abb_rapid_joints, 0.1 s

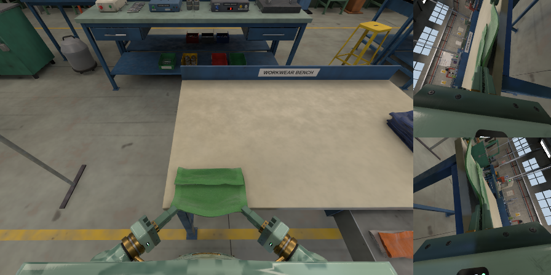R joints -36 15 -7 110 -70 38 -33, 271 -126 853, 73 67 -14, 19 -1 98, 3. L joints -36 16 -11 111 -72 34 -30, 271 107 854, 71 -69 -15, -21 0 -98, 2. Torso joints 388. Base. Head 0 52. Camera 124 0 1418, 62 0 -78, 0 -100 0
T_ROB_R: MoveAbsJ [-36.4,15.0,-7.5,109.8,-69.9,37.5,-33.0], vmax, fine, tool0;
T_ROB_R: g_MoveTo 2.7;
T_ROB_L: MoveAbsJ [-35.6,15.8,-10.8,110.9,-71.9,34.1,-29.7], vmax, fine, tool0;
T_ROB_L: g_MoveTo 2.4;
Set_torso [387.6];
Set_base [0.0,0.0,0.0];
Set_head [-0.1,51.5];

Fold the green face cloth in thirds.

T_ROB_R: MoveAbsJ [-36.0,23.0,-12.0,117.3,-78.2,25.2,-8.4], vmax, fine, tool0;
T_ROB_R: g_MoveTo 0.2;
T_ROB_L: MoveAbsJ [-33.8,25.7,-17.2,117.8,-78.4,20.2,-5.2], vmax, fine, tool0;
T_ROB_L: g_MoveTo 0.1;
Set_base [-0.1,-0.1,0.0];
